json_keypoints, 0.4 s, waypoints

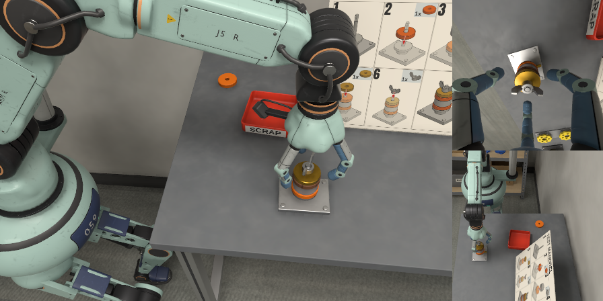R 560 18 103, 0 0 -100, 72 70 0, 78, tips 0 -52 147, 39 22 147, -39 22 147. Base. Camera 511 -375 624, -16 62 -77, 99 14 -9
{"arm": {"points": [560.1, 18.7, 222.6, 525.2, -15.9, 102.7, 595.3, 52.6, 102.5], "thumb": [0.0, -51.9, 146.8], "index": [38.9, 22.1, 146.7], "middle": [-38.6, 21.8, 146.8]}, "base": [0.0, 0.0, 0.000]}

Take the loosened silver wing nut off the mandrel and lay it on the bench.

{"arm": {"points": [560.1, 18.7, 222.6, 537.3, -4.1, 102.6, 583.0, 40.7, 102.5], "thumb": [0.0, -34.2, 146.8], "index": [22.5, 12.6, 146.8], "middle": [-22.2, 13.3, 146.9]}, "base": [-0.2, -0.1, 0.000]}
